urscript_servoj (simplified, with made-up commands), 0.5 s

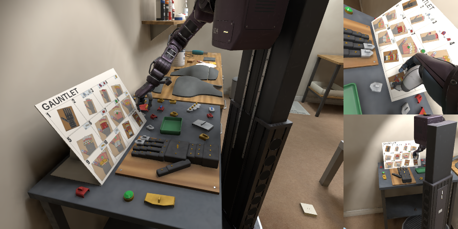R joints 11 59 -57 123 6 -54 62, 357 -181 109, 0 1 -100, 98 19 1, 19, tips 13 18 105, 13 61 106, 6 37 60, -8 34 54, -18 33 49. Torso joints 831. Base. Camera 465 569 478, -27 -84 -47, -95 30 2
servoj([0.1846, 1.0312, -0.9934, 2.1519, 0.1025, -0.9488, 1.0859])
rq_move(196)
set_thumb([0.013, 0.018, 0.105])
set_index([0.013, 0.061, 0.106])
set_middle([0.006, 0.037, 0.060])
set_ring([-0.008, 0.034, 0.054])
set_little([-0.018, 0.033, 0.049])
set_torso([0.831])
set_base([0.000, 0.000, 0.0000])

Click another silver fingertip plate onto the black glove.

servoj([-0.0460, 1.1363, -0.8221, 2.1258, -0.0277, -1.1411, 1.6313])
set_middle([0.006, 0.037, 0.062])
set_ring([-0.008, 0.034, 0.056])
set_little([-0.018, 0.033, 0.050])
